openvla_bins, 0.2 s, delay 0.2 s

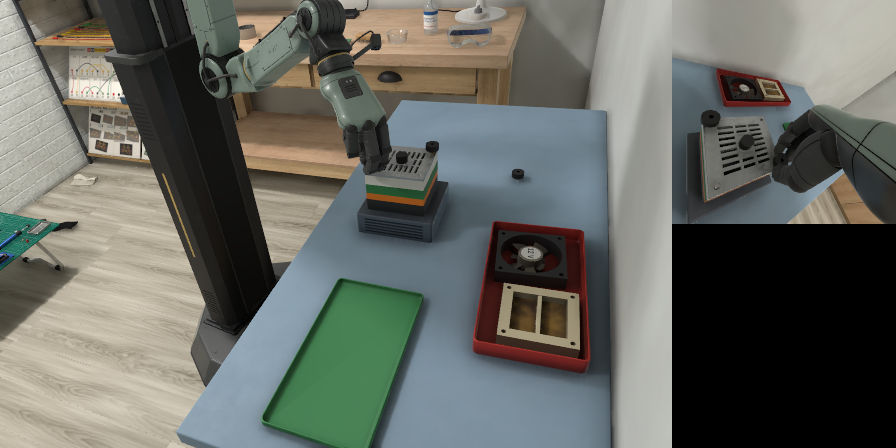R 62 -118 933, 12 79 60, 35 53 -77, 16, tips 19 39 148, 31 74 150, 8 73 149, -13 50 70. Camera 623, -12 -79 -60

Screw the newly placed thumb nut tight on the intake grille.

128 128 128 133 160 153 6 126 119 130 130 133 130 128 131 129 128 127 129
